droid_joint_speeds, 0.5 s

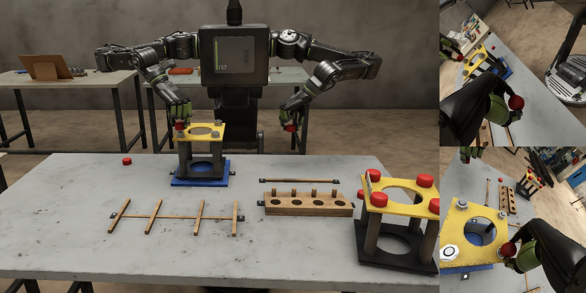R joints 84 53 -80 101 97 -60 -17, 495 -158 1008, 0 0 -100, 47 89 0, 18, tips 15 23 124, 15 67 125, 6 44 64, -10 43 56, -22 41 52. L joints 56 67 -60 117 108 -72 -56, 352 208 946, 0 0 -100, 14 99 0, 17, tips 15 -24 124, 15 -66 125, 6 -45 63, -10 -43 56, -22 -42 51. Torso joints 437. Base. Camera 1504 53 1359, -92 -8 -39, -7 100 -3

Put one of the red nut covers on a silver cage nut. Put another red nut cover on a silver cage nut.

[0.02, 0.00, 0.01, 0.00, 0.01, -0.02, 0.01, 0.98, 0.000, 0.000, 0.000, 0.000, 0.000, 0.000, 0.000, 0.000, 0.000, 0.000, 0.000, 0.000, 0.000, 0.000, 0.000, 0.38, -0.65, -0.14, -0.02, -0.25, -0.05, 0.72, 0.98, 0.000, 0.000, 0.000, 0.000, 0.000, 0.000, 0.000, 0.000, 0.000, 0.000, 0.000, 0.000, 0.000, 0.000, 0.000, -0.011, 0.000, 0.000, 0.000]
